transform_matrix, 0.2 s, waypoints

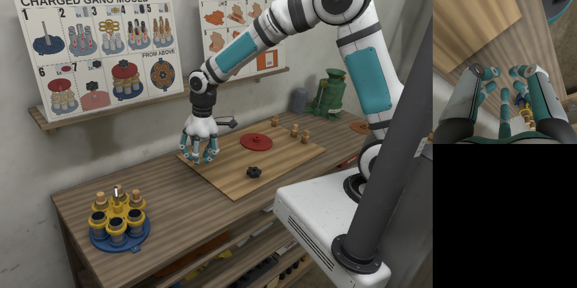R 477 278 155, -2 2 -100, -31 95 2, 34, tips 0 -25 147, 24 -8 146, 15 20 147, -15 20 146, -24 -8 146. Base. Camera -305 629 723, 76 -40 -52, -42 -90 7
matrix: -0.950 -0.313 -0.018 0.477 -0.313 0.949 0.019 0.278 0.011 0.024 -1.000 0.155; gripper: 0.034; thumb: 0.000 -0.025 0.147; index: 0.024 -0.008 0.146; middle: 0.015 0.020 0.147; ring: -0.015 0.020 0.146; little: -0.024 -0.008 0.146
base: 0.000 0.000 0.000

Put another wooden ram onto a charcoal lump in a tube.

matrix: -0.962 -0.271 -0.014 0.495 -0.271 0.962 0.007 0.216 0.012 0.010 -1.000 0.153; ring: -0.014 0.020 0.146
